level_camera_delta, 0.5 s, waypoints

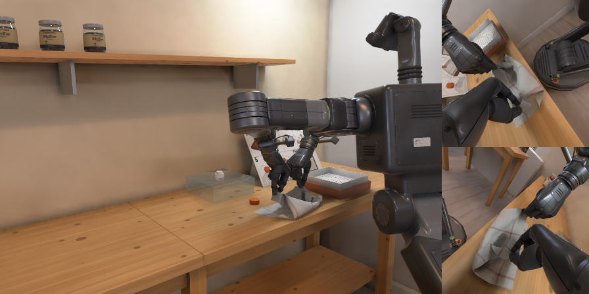R 297 385 1258, 1 100 -1, -73 0 -68, 0, tips 15 40 123, 17 54 124, 6 45 63, -10 43 56, -22 42 51. L 185 372 1139, -21 96 -20, -74 -29 -60, 0, tips 15 -38 124, 16 -53 125, 7 -44 67, -10 -41 60, -21 -40 54. Base. Camera 1156, 0 18 98, 100 2 0

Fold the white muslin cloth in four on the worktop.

R531480485495501496500t500507498i501494498m500499501r500500500l500500500 L526487486508494469500t501495499i501503498m500500500r500500500l500500500 B500500500
